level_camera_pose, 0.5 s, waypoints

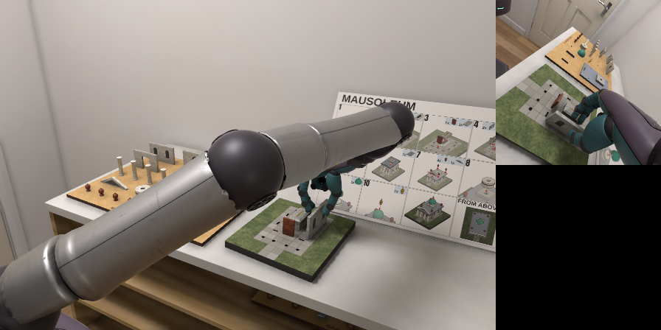R 151 410 725, -2 100 3, -84 -3 54, 20, tips 15 29 124, 24 65 126, 6 65 126, -10 40 65, -22 40 59. Base. Camera 486, 0 40 92, 100 0 0
R538603431498600503416497554020t500500500i500500500m500500500r500500500l500500500 B500500500

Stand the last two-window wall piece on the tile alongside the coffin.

R523593445499600503428497570020t500499500m500500499r500500501
